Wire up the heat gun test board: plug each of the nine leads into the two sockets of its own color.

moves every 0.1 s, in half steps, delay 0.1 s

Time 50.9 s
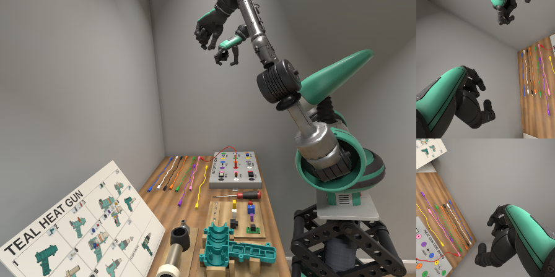C516 R516504542489597523404496471032t515514611i515580613m506543574r490540566l479539560e593521565 L496485484461592495542512410011t518472606i518434608m506457575r490460566l479461560e545511422

R463600473482510481500t501489513e475536523
R459598471483510483500t502494507i500504505e471538518
R456598471483512483500e468538511
R453596471482512484500t501499501e467536506
R452598469482512484500e464538503
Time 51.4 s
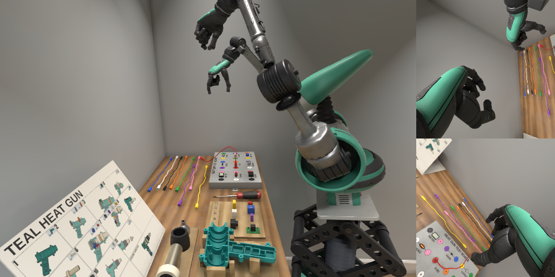C516 R506530534507599509402508481049t517503624i515591625m506543574r490540566l479539560e585530569 L496485484461592495542512410011t518472606i518435608m506457575r490460566l479461560e545511423

R452594469482512484500t498499500e466536499
R452594469482514484500t498500500
R452596469482514484500
R449596469480514485500
R451596470482516487500
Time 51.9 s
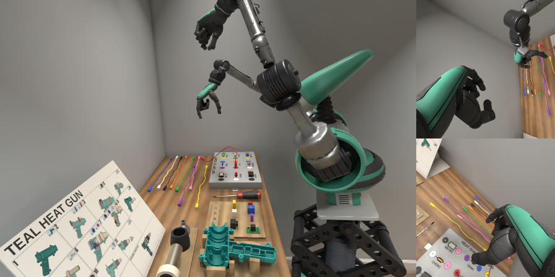C516 R495553526520598493403519489049t515503625i515591625m506543574r490540566l479539560e578538568 L496485484461592495542512410011t518472606i518434608m506457575r490460566l479461560e545511422

R453596471482516487500e468544489
R456596471482516487500e473542488
R456598471480518488500e472544487
R457602473480518488500
R458602477480518488500
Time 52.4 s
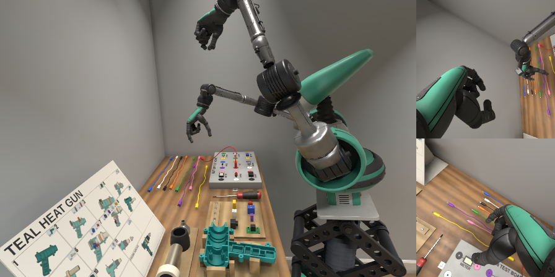C516 R483581517530591471405532500049t515503625i515591625m506543574r490540566l479539560e567552564 L496485484461592495542512410011t518472606i518434608m506457575r490460566l479461560e545511422

R462602479480518488500
R467604481480520488500
R472608481481520489500e484554490
R479602486482518491500
R488564492488512494500
